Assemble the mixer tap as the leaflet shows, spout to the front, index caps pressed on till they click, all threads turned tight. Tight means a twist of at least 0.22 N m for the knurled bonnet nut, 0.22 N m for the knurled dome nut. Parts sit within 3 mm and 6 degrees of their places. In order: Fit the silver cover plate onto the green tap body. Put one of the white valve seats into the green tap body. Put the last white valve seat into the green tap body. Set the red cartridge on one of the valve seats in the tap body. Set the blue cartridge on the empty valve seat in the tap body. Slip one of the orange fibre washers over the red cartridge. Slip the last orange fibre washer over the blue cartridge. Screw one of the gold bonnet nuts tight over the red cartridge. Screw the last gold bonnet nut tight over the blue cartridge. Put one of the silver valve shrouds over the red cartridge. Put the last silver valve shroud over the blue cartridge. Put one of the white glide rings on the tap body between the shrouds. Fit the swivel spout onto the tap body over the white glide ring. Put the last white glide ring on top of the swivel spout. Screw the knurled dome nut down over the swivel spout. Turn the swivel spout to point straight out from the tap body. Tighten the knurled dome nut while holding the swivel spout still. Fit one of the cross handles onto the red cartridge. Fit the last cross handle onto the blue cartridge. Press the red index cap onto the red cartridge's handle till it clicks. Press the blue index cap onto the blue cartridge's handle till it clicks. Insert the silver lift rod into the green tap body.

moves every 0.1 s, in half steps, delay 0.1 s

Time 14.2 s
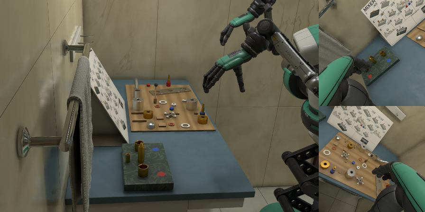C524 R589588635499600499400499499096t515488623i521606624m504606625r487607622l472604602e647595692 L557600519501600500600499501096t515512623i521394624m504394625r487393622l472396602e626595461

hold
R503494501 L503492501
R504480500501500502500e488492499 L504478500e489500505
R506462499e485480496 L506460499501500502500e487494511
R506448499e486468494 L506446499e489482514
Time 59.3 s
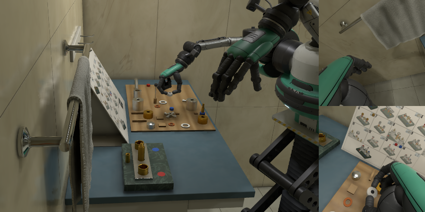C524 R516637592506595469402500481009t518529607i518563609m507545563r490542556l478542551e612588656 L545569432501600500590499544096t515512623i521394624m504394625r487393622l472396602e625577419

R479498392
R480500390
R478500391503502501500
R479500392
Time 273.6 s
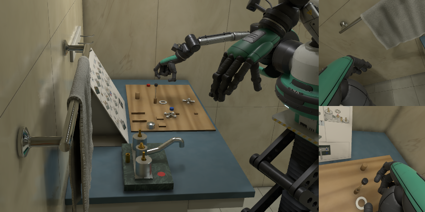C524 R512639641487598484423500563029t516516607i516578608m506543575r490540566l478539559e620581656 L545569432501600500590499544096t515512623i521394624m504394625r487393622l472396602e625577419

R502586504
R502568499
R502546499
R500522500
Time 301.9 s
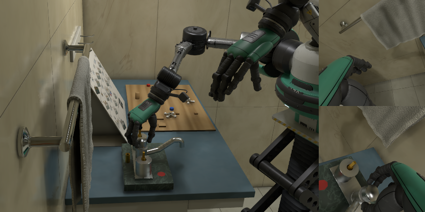C524 R493642503500600501423501436037t515521625i524572625m506573626r490540564l479539557e538580597 L545569432501600500590499544096t515512623i521394624m504394625r487393622l472396602e625577419

R498500501497416499500r500500502l500500502
R497500499497418499500
R497500499499414498500
R498500501499408498500
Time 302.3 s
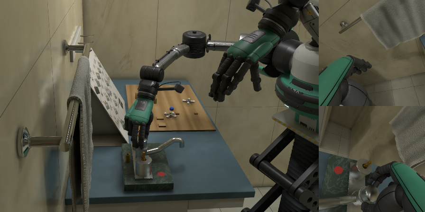C524 R492642503499600501473500404037t515521625i524572625m506573626r490541566l479539559e539584600 L545569432501600500590499544096t515512623i521394624m504394625r487393622l472396602e625577419

R500498500499408498500t500505500i500496500m500496500
R502498499497424499500t500506500i500495500m500495500e492512433
R501498497499446498500t500506500i500495500m500495500
R500500500500470500500t500503499i500499499m500499499
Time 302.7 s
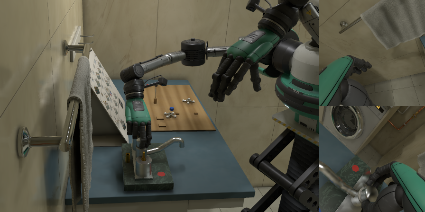C524 R493642503500600500531500405030t516524625i524568625m506569626r490541566l479539559e537589588 L545569432501600500590499544096t515512623i521394624m504394625r487393622l472396602e625577419

R500500500500494500500t499508498i499498499m500498499r500500499l500500499
R500500500501524502500t500513497i499496499m500496498r500500497l501500497
R500500500501552502500t500515496i499495499m500494498
R500500500501578502500t500515496i499495499m500493498r500500497l501501497
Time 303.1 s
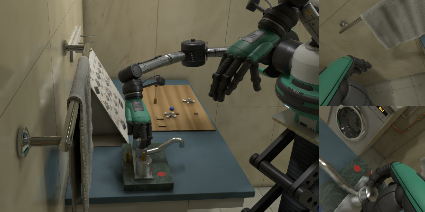C524 R492642503500600500528500404027t516525624i523567625m506568625r490541564l479539557e537590586 L545569432501600500590499544096t515512623i521394624m504394625r487393622l472396602e625577419

R500500500500590500500i499494499r500500497e507468565
R500500500498590501500l500500498
R500500500498586501500t501514497r500500497l500500498
R502500499500586500500
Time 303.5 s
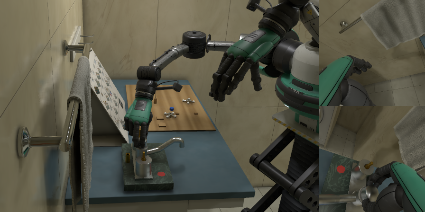C524 R492642503500600500467500406026t515526624i523567625m506568625r490540561l479540555e539584599 L545569432501600500590499544096t515512623i521394624m504394625r487393622l472396602e625577419

R500500500500584500500r500501497l500501498
R500500500500586500500
R501500502502594499500
R501500502502602499500m500492497r500501498l500501499
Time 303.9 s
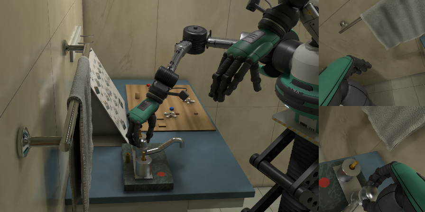C524 R492642503500600499419500441026t515526624i523567625m506569625r490541558l479540552e539579599 L545569432501600500590499544096t515512623i521394624m504394625r487393622l472396602e625577419

R500500500503606501500
R498500501503606501500e494502414
R499498503503606501500
R499498503503606501500e506508402
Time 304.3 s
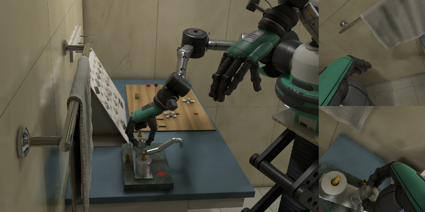C524 R492642502500600499401500512026t516526625i523567625m506568625r490542556l478541551e537580585 L545569432501600500590499544096t515512623i521394624m504394625r487393622l472396602e625577419

R501498502503606501500
R501498502501596502500
R503498501500558500500
R503498501502520499500
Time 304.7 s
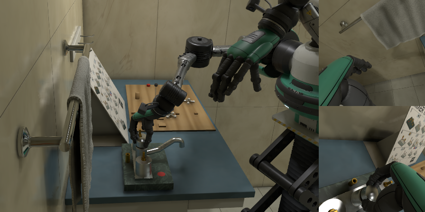C524 R492642502500600500432500574026t516526625i523567625m506568625r490542556l478541551e539583566 L544569432501600500590499544096t515512623i521394624m504394625r487393622l472396602e625577419

hold
hold
R503498501500498500500t501510498i500495499m499495499r500501500
R501498502500496500500t500503500i500499500m500498500r500501500
R501498502500486500500t500499500i500501500m500501500r500499500e496490515
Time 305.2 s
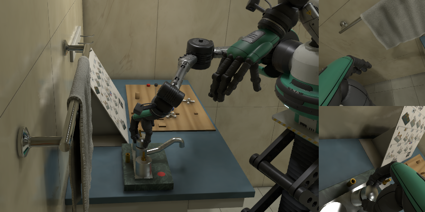C524 R492642503500600500435500576027t516526625i524567625m506568625r490542556l478541551e540583562 L544569432501600500590499544096t515512623i521394624m504394625r487393622l472396602e625577419

R503500501500472500500t500499500i499501500r500499500
R503500501500444500500t499499500i500502500m500502500
R501500502499416498500t499498500i500502500m500503500
R501500502499402498500t499496500i500504500m500504500e489484596
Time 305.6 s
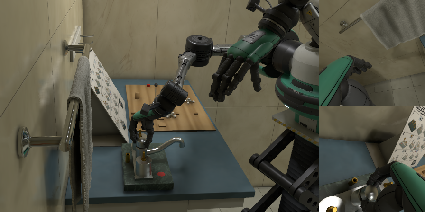C524 R492642503500600501420499560031t517524625i523570626m506570625r490542556l478541551e538582568 L545569432501600500590499544096t515512623i521394624m504394625r487393622l472396602e625577419

R503500501499400498500i500503500m500502500r500499502l500499501
R503500501499400498500r500498503l500499504e501490590
R502500499497398499500r500499506l500499503
R502498499497398499500t499500500r500500504l501499505
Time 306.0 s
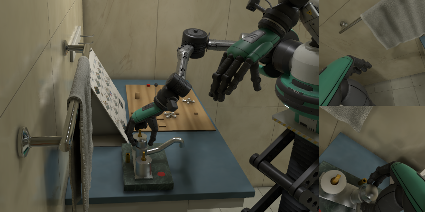C524 R492642503500600501400500494037t516520625i524573626m506573625r491540558l478540553e537579587 L545569432501600500590499544096t515512623i521394624m504394625r487393622l472396602e625577419

R503500501497400499500r500500503l501499504e509506560
R500498500497406499500r500500502l501499504
R498498501497412499500r500500502l500500502
R498498501497416499500r500500502
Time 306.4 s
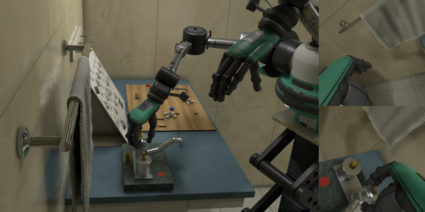C524 R493642503500600501428501430038t515520625i524573626m506573626r491540563l479539558e539580599 L545569432501600500590499544096t515512623i521394624m504394625r487393622l472396602e625577419

R497498499497416499500r499500502
R497498499499414498500
R497500499499408498500
R499500498499408498500t500506500i500495500m500496500
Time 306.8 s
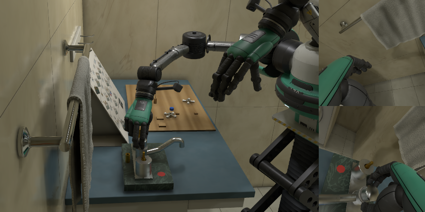C524 R492642503500600501481501402038t515520625i524573626m506573626r490540565l479539559e539585598 L545569432501600500590499544096t515512623i521394624m504394625r487393622l472396602e625577419

R501498497497424499500t500507500i500494500m500495500
R502498499497446499500t500507500i500494500m500495500
R500498500500470500500t500504499i500499500m500499500e500496467
R500498500501494502500t499509498i500498499m500498499r500500499l500500499
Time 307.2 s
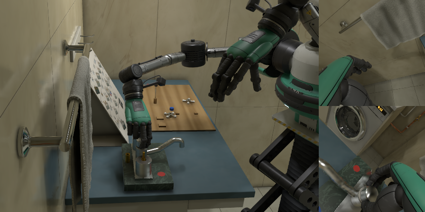C524 R493642503501600499535499406029t516523625i524568626m506568626r490540566l479539559e537590586 L545569432501600500590499544096t515512623i521394624m504394625r487393622l472396602e625577419

R499500498501524502500t500514496i499496498m500496498r500500497l501500497
R499500498500552500500t499516495i499494498m500494497
R500500500500578500500t500517496i499494499m500493498r500500497l501501497
R500498500501592502500t500516496r500500497e508468567
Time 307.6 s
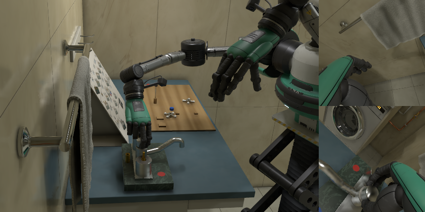C524 R493642503500600500522500402027t516525625i524567625m506568625r490540563l479539557e537589590 L545569432501600500590499544096t515512623i521394624m504394625r487393622l472396602e625577419

R500498500501592502500l500500498
R500500500498586501500i499493498r500501497l500500498
R500500500498584501500
R500500500500584500500r500501497l500501498
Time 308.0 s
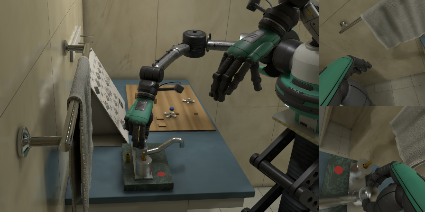C524 R493642503500600500460500408026t515526624i524567625m507568625r490540560l479540554e539583600 L545569432501600500590499544096t515512623i521394624m504394625r487393622l472396602e625577419

R500500500500586500500
R500498500500594500500
R499498503502602499500t502515496m499492497r500501499l500501498e490492443
R499498503503604501500
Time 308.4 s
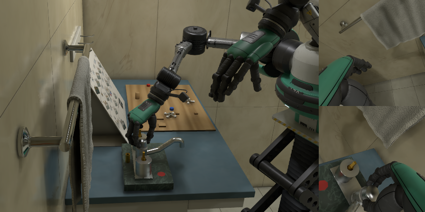C524 R492642502500600499414500449026t515526624i524567625m507569625r490541557l478541552e538580597 L545569432501600500590499544096t515512623i521394624m504394625r487393622l472396602e625577419

R499498503503606501500
R499498503501606502500t501514496r500501499e500504407
R499498503501606502500
R499496503503604501500e513510398
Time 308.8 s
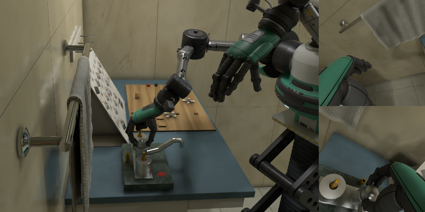C524 R492642502500600499402500522026t517526624i524567625m506568625r490542556l478542551e537580580 L545569432501600500590499544096t515512623i521394624m504394625r487393622l472396602e625577419

R501496502502594499500
R503496501503558501500
R504496503
R504496503500502500500t499515496
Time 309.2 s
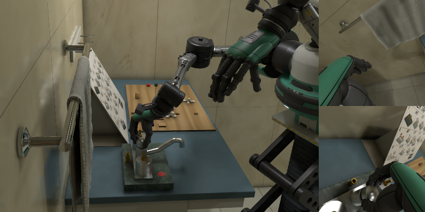C524 R492642502500600500434500575026t517526624i524567625m506568625r490542556l478542551e540583563 L544569432501600500590499544096t515512623i521394624m504394625r487393622l472396602e625577419

hold
Rt499510498i499495499m500495498
Rt500503500i500499500m500498500
R503496501500494500500t500499500i500501500m500501500
R503496501500484500500t500499500i500501500m500501500
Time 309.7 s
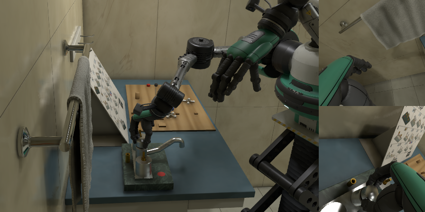C524 R492642503500600500435500576027t517525625i524567625m506568625r490542556l478542551e540583562 L544569432501600500590499544096t515512623i521394624m504394625r487393622l472396602e625577419

R501498502500470500500t500498500i500502500m500502500
R501500502500440500500t500498500i500502500m500502500e488482557
R501502502499414498500t500497500i500503500m500503500
R503500501499402498500t499497500r500499502l500499502
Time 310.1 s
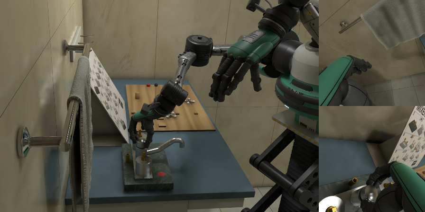C524 R492642503500600501419499559032t518523625i525570625m506570625r490542556l478542551e538581569 L545569432501600500590499544096t515512623i521394624m504394625r487393622l472396602e625577419

R503500501499398498500t498498500i499502500r500499504l500499503
R503500501497398499500r500497505l501498506e500492593
R503500501497398499500r500499506l501499504
R503500501497398499500t499500500l500500502
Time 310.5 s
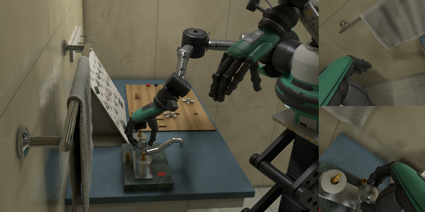C524 R492642503500600501400500492037t516520625i524572625m506572625r490541560l478540554e537579587 L545569432501600500590499544096t515512623i521394624m504394625r487393622l472396602e625577419

R502498499497400499500r500501503l500500502
R500498500497406499500r500500502e507506539
R500498500497412499500r500500502
R497498499497414499500l500500501
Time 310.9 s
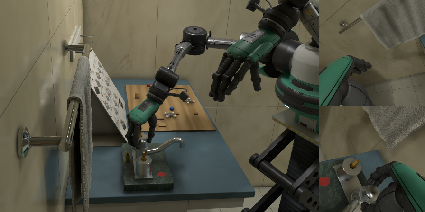C524 R493642503500600501429501429037t515520625i524573625m506572625r490541565l478540558e539580599 L545569432501600500590499544096t515512623i521394624m504394625r487393622l472396602e625577419

R499500498497416499500
R499498498497412499500l501500501
R500498500499406498500
R500498500497410499500t500506500i500495500m500495500l501499501
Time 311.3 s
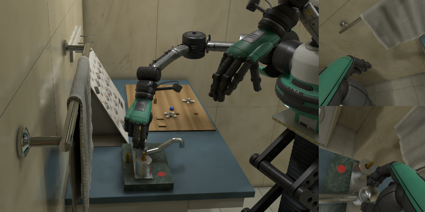C524 R492642503500600501483501401037t515520625i524573625m506572625r490540566l478540559e538585598 L545569432501600500590499544096t515512623i521394624m504394625r487393622l472396602e625577419

R499498498497426499500
R499500498500448500500t500506500i500495500m500495500
R500500500500472500500t500504499i500499500m500499500
R500500500500498500500t500509498i500498499m500498499r500500498l500500499e499492498
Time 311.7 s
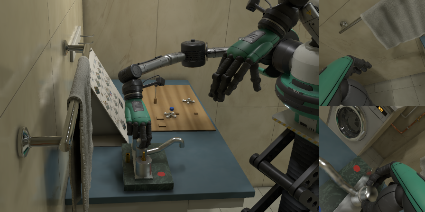C524 R492642503501600500535500406029t516524625i524568626m506568625r490540566l479539560e537590585 L545569432501600500590499544096t515512623i521394624m504394625r487393622l472396602e625577419

R502500499501528502500t500514496i499495498m500495497r500500497l500500497
R502500499501554502500t500515496
R500498500500576500500t500516496i499494499m500494498r500500497l501500497
R500498500500588500500t501515496r500500497
